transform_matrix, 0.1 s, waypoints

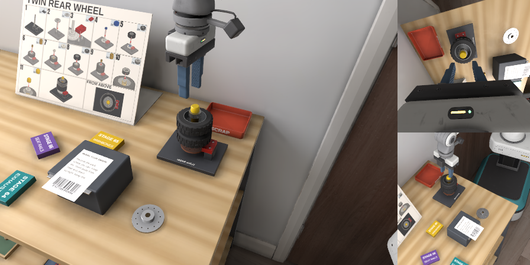R 644 -209 191, 0 0 -100, 34 94 0, 40. Camera 553 304 492, 10 -77 -63, -99 -17 4
matrix: -0.941 0.339 0.003 0.644 0.339 0.941 -0.005 -0.209 -0.004 -0.004 -1.000 0.191; gripper: 0.040

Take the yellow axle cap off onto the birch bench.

matrix: -0.944 0.329 0.006 0.643 0.329 0.944 -0.006 -0.208 -0.008 -0.004 -1.000 0.174
